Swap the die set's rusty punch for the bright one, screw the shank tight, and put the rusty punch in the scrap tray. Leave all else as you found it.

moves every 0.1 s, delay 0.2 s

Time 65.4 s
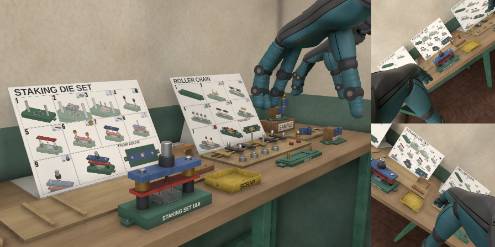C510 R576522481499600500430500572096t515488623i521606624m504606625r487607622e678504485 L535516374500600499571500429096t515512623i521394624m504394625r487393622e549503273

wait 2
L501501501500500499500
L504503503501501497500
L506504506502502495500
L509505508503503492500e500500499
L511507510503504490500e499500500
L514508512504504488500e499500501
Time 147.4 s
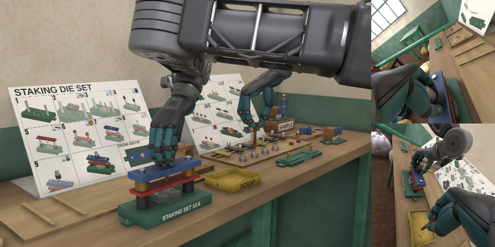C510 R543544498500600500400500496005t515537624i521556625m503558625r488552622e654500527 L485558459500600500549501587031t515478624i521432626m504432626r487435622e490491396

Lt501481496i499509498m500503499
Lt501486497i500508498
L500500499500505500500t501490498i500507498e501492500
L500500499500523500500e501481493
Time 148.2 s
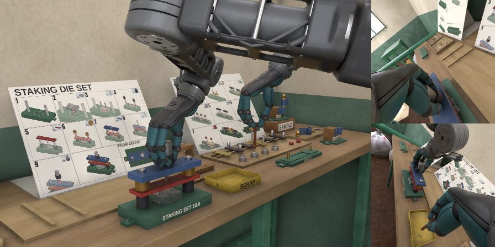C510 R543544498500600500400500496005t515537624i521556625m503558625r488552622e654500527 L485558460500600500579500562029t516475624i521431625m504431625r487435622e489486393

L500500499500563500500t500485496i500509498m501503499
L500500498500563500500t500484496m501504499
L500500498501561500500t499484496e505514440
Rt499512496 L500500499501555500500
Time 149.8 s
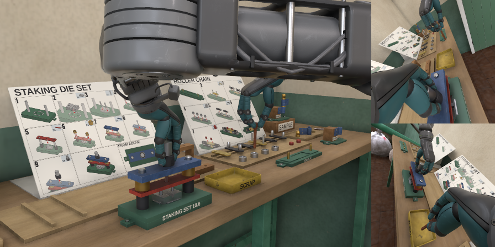C510 R543544498500600500400500496005t515536624i521556625m503558625r488552622e654500527 L486559459499600500453499412028t515474624i522431625m504430626r487435622e488495352

L499500501500560500500t500487497i499510498m500505498
L499500501500564500500t500485496e498501562
L499500501499564501500
L499500501499564501500e507496556
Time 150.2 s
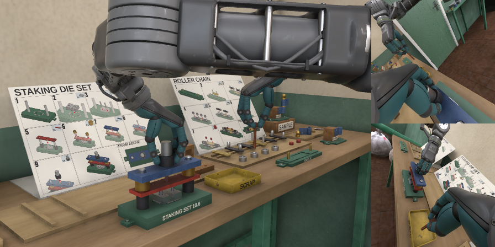C510 R543544498500600500400500496005t515536624i521556625m503558625r488552622e654500527 L485559459500600501404500471029t516474624i521431625m504431625r487435622e486495369

L499500501499564501500
L500500501499561501500e510494539
L500500501499556501500
L500500501499538501500
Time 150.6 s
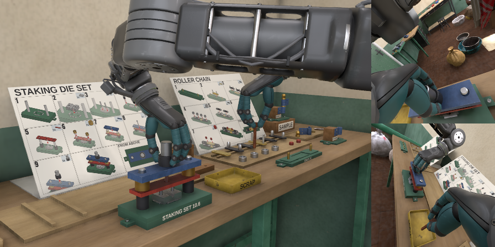C510 R543544498500600500400500496005t515536624i521556625m503558625r488552622e654500527 L485559459500600501417500556028t516474624i521431626m504431625r487435622e488494391

L500500500499517501500
hold
hold
Lt498490497i500507498m501503499
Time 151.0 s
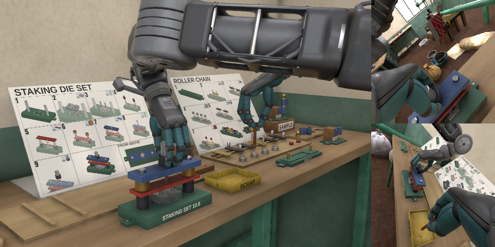C510 R543544498500600500400500496005t515536624i521556625m503558625r488552622e654500527 L485559459501600500449500586028t516474624i521431626m504431625r487435622e490493399

Lt499496499i500503499m500501499
Lt500501500i500499500m500499500r500499500
Lt501502500i500497500m500497500r500497500
Lt501504500i500496500m500496500r500495500
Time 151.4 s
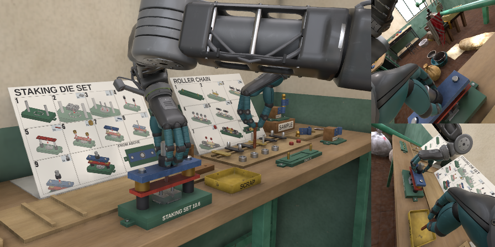C510 R543544498500600500400500496005t515536624i521556625m503558625r488552622e654500527 L485559459500600500449500586030t515475624i521431625m504430625r487435622e490493399

Lt500503500
Li500497500m500499500r500494500
Lt499501500i500499500r500494500
L500500500500499500500t499504500i500497500m500497500r500493500
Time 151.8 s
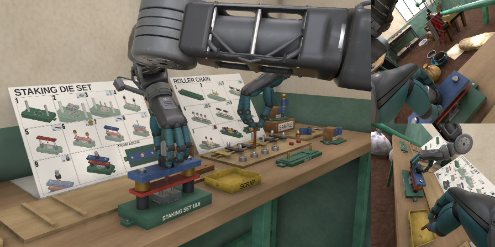C510 R543544498500600500400500496005t515536624i521556625m503558625r488552622e654500527 L485559459500600500449500586037t516479624i521427625m504426625r487431622e490493399

L500500500500489500500
L500500499500474500500e497500491
L499500499500458500500
L500499499501445500500
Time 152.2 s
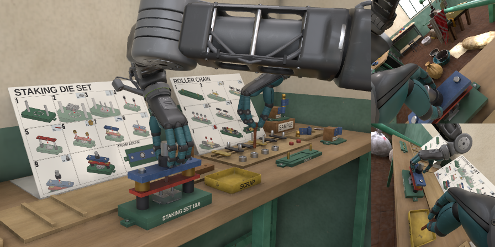C510 R543544498500600500400500496005t515536624i521556625m503558625r488552622e654500527 L485559459500600500440500580043t515482624i521424625m504424625r487423622e490493399

L500500499501438500500e491503455
L501500498500437499500
L501500499500437499500
L501499500501436499500e499500440
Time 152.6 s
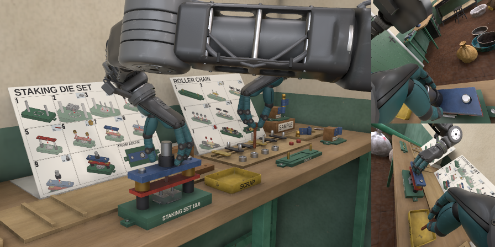C510 R543544498500600500400500496005t515536624i521556625m503558625r488552622e654500527 L485559459499600500401499516044t515483624i521423625m504423625r487423622e487494387

L501499500501439500500
L501499499501442500500
L501500500501448500500
L501499501501455500500e508497466
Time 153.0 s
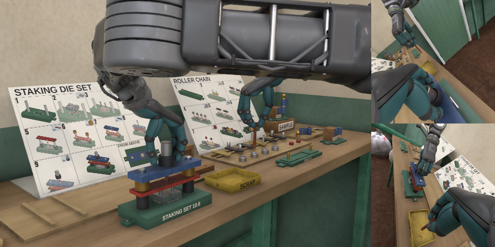C510 R543544498500600500400500496005t515536624i521556625m503558625r488552622e654500527 L485559459499600499424499435044t515483624i521423625m504423625r487423622e486494365

L501500501501460500500
L501500500501461500500
L501500500501462499500
L501500500501463499500
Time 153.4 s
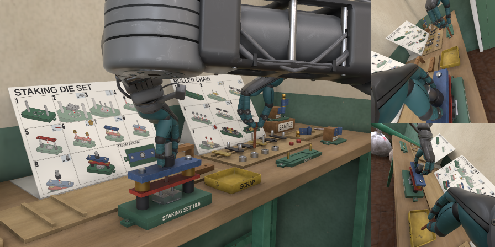C510 R543544498500600500400500496005t515536624i521556625m503558625r488552622e654500527 L485559459499600500478499403044t515483624i521423625m504423625r487423622e489494350

L500500501500462500500e500505498
L500500501500460500500
L500500501500459500500
Rt501512496 L500500501500458500500
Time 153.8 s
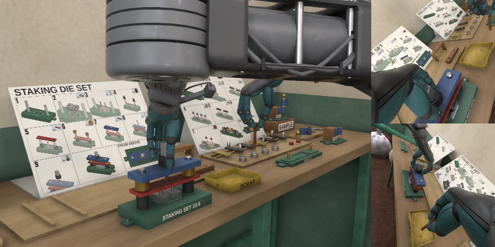C510 R543544498500600500400500496005t515536624i521556625m503558625r488552622e654500527 L486559459500600500530500405044t515483624i521423625m504423625r487423622e490495346

L499500501500452500500
L499500501500446500500e491488544
L499500502500441500500
L499500502500438500500t500498500i500501500r500502500
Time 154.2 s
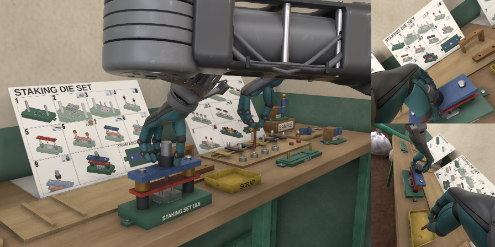C510 R543544498500600500400500496005t515536624i521556625m503558625r488552622e654500527 L486559459500600500581500441044t515483624i521423625m504423625r487423622e488495354

L500501501500437500500t500496500i500502500r500503500e500496563
L500500500499436500500t500490499i499505499m500502500
L500500500499436499500t500496500i500502500m500501500e508491554
L500501500499436499500t501491499i500505500m500503500r500503500e512480548
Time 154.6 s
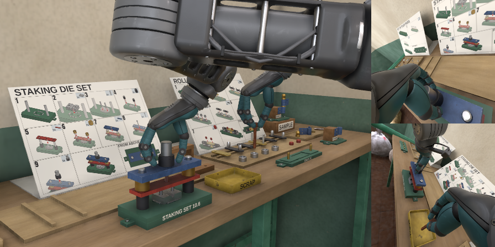C510 R543544498500600500400500496005t515536624i521556625m503558625r488552622e654500527 L485559460500600501597500523041t515480624i521425625m504423625r487425622e486491377

L498499500499442500500t500503500i500499500r500500499e514474539
L498499499499453500500t500503500i500501500m500500501r500502500e510486526
L499499499500469500500t501502500i500504500m500510500r500505500
Lt500501500i500504500m500510500r500505500
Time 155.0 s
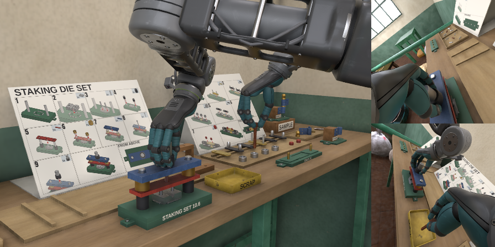C510 R543544498500600500400500496005t515536624i521556625m503558625r488552622e654500527 L485559460499600500548500588036t514478624i521428625m504426625r487427621e490485396

Li500504500m500506500r500505500
L500500501500500499500r500505500
Lt501494499i500503499m500502499r500505500
L500500501500500500500t501489499i500505499m500503499
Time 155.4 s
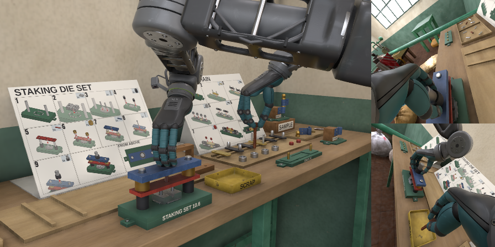C510 R543544498500600500400500496005t515536624i521556625m503558625r488552622e654500527 L485559459500600500530500595032t515480624i521431625m504433626r487432622e492485399

L500500500500512500500
L500500500500531500500t501490499i499506499m501504499e499490490
L500501500500548500500t500490497i499507498m501505498
L500501500500558500500t500487497i499509498m501507498r500503500
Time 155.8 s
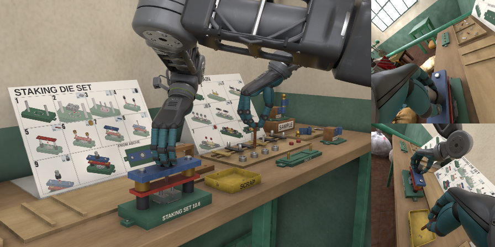C510 R543544498500600500400500496005t515536624i521556625m503558625r488552622e654500527 L485558459500600500540500592029t516477624i521432625m503433626r487437621e491485399

L500501499500562500500t500486497i500510498e494490461
L501500499500563500500t500483496i500511498m500507498
L501501499500564500500t500482495m500507498e492511440
L501501499500564500500i499511497
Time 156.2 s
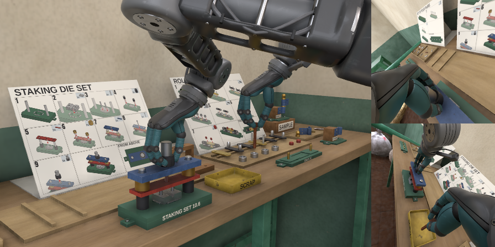C510 R543544498500600500400500496005t515536624i521556625m503558625r488552622e654500527 L485559460500600500594500534028t516477624i521433625m504434625r487439621e489480388

L501500498500561500500t499482496
L501500498500557500500e505515445
L501500498500552500500
L500500498501546499500t498484496m501508497
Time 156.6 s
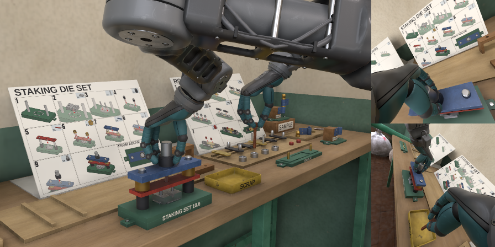C510 R543544498500600500400500496005t515536624i521556625m503558625r488552622e654500527 L486559460500600499586500449027t517475624i521432626m503434626r487440621e487486364

L499500498500541499500
L499500498500538499500
L499500498500536499500
L499500498500535499500
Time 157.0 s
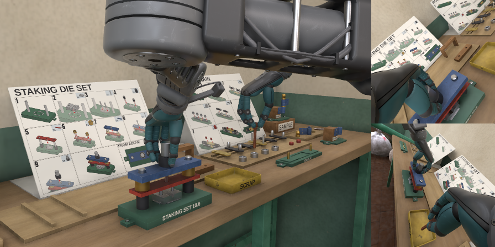C510 R543544498500600500400500496005t515536624i521556625m503558625r488552622e654500527 L486559459499600499538500408028t516475624i521431626m503433626r487440621e489491349

L499500499500535499500
L499500499500536499500
L498500499499538499500t498485496i500513497m501510497
L498500499499540499500
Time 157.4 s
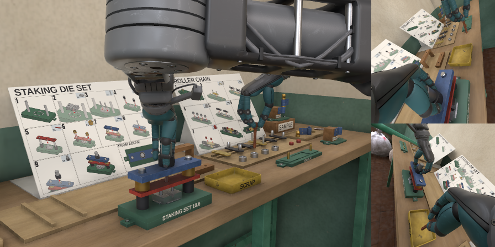C510 R543544498500600500400500496005t515536624i521556625m503558625r488552622e654500527 L486559459499600500489500401028t516475624i521431626m503433626r487440621e490492348

L498500499499543499500
L498500499499550499500
L498500499499557499500
L498500499499561499500e495501559
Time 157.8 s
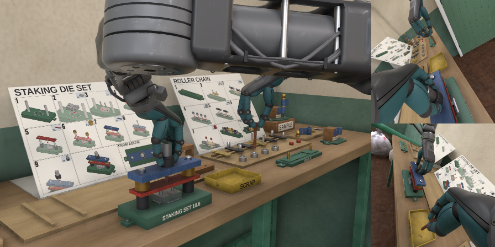C510 R543544498500600500400500496005t515536624i521556625m503558625r488552622e654500527 L486559459499600500436499423027t515475624i522432626m504433626r487440621e487493356

L499500499499560500500
L499500500499551500500e502499550
L499500499499540500500t494484495i499513496
L499500498499534500500
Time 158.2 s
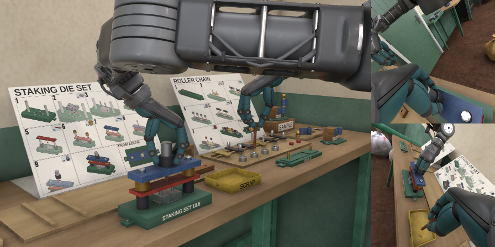C510 R543544498500600500400500496005t515536624i521556625m503558625r488552622e654500527 L485559459499600501400499495027t519475624i522432626m503434626r487440621e486494377

L498500498499532500500t489484495m502507497e505496527
L499500502499532500500i499511497m502509496
L499500503499532500500
L501500504500532500500t489487496i499509498m501512496
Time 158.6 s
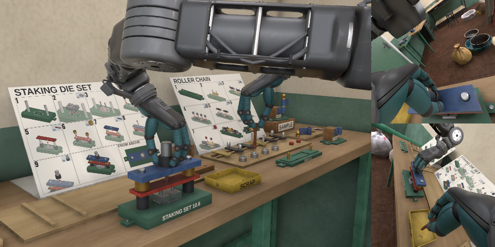C510 R543544497500600500400500496005t515536624i521556625m503558625r488552622e654500527 L485559458500600500409500541025t520473624i521434625m503432626r487440621e487494389

Rt499512496 L502499505500533500500
L503499505500533500500t488488496i500506498m501513495r500503499e505495517
L504499506500530500500e505493514
L504499506501519500500
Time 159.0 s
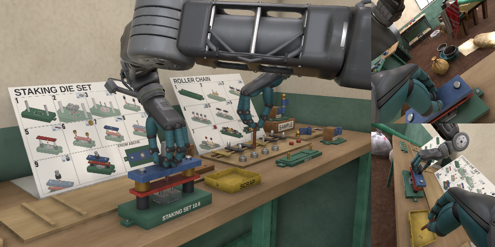C510 R543544497500600500400500496005t515536624i521556625m503558625r488552622e653500527 L484559458500600500436500577021t521471623i521437625m504432626r487440622e489493396

hold
hold
hold
R497507502507503499500 Lt493494499i500502500m500509497r501500500
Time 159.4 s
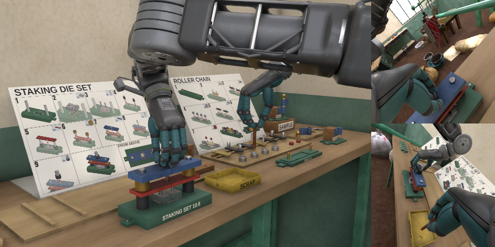C510 R543544497500600500400500496005t515536624i521556625m503558625r488552622e654500527 L484559458499600500454500589019t522470623i521439624m504433626r487441621e490491399

R492516502515507498500 Lt497498500i500501500m500503499r501500500
R486526501523510497500t500513496 Lt499502500i500499500m500499500r500499500
R482531503529513496500 Lt498504500i500497500m500497500r499497500
R480534503532514496500 L503500504500500499500t497506500i500495500m500494500r499493500
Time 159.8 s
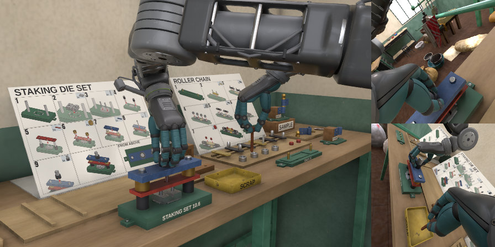C510 R541548498502599513400502502005t515536624i521556625m503558625r488552622e650499526 L484559458499600500454500589019t525470623i522438624m504432626r488441621e490491399

R479535503532514497500 L503498502t494512501i499488500m500490499r500483500
R482533503529513497500 L503489501t491513501i499487500m500492499
R485531502524511498500 L501478500t494507500i499489500m500497499
R490527501516507499500 L499465498500497500500t497502500i500497501e500486495
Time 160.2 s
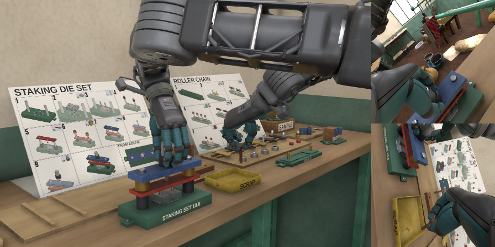C510 R533562501515585551403503523005t515536624i521556625m503558625r488552622e629498519 L485558459500600500455500589038t520479624i521428625m504424626r487429621e491491400

R495524500508503499500 L500458494500493500500t499504500i500496501m500496500r500493500e501477490
R498520499 L499455484500483500500t499507500i500495500m500493500r500492501e498476478
R499519496501500500500 L498458473500473500500i500495500m500494500e495482463
R498516493 L496464465500465500500r500497500e493490452
